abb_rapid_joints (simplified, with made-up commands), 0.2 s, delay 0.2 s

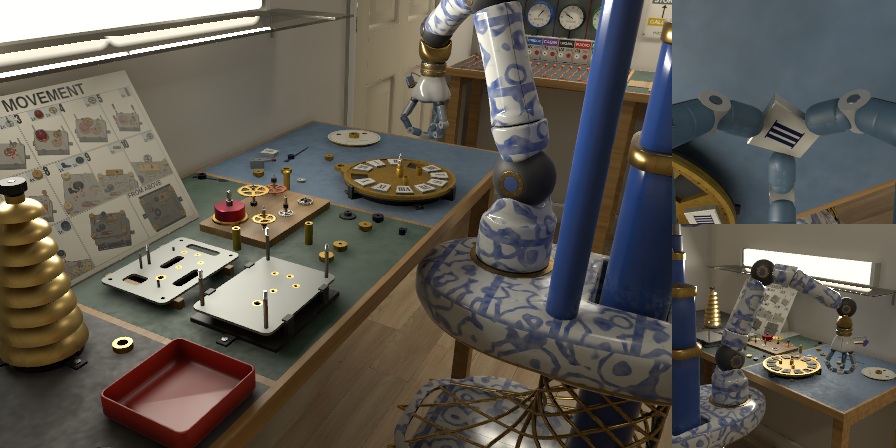R joints 13 16 -38 103 11 64 99, 357 -297 837, 1 0 -100, -90 -44 -1, 29, tips 0 -22 131, 21 11 132, -20 10 132. Torso joints 320. Base. Camera -137 1118 1269, 42 -81 -41, -88 -47 2
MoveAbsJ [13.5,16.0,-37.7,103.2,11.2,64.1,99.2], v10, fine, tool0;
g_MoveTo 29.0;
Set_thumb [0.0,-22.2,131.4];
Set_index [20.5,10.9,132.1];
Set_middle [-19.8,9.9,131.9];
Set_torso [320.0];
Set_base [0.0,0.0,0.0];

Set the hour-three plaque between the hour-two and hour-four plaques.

MoveAbsJ [15.4,10.9,-31.1,106.0,6.2,64.8,62.0], v150, fine, tool0;
g_MoveTo 14.0;
Set_thumb [0.0,-18.2,129.3];
Set_index [12.0,7.4,127.6];
Set_middle [-10.8,6.9,126.9];
Set_base [-0.1,-0.1,0.0];
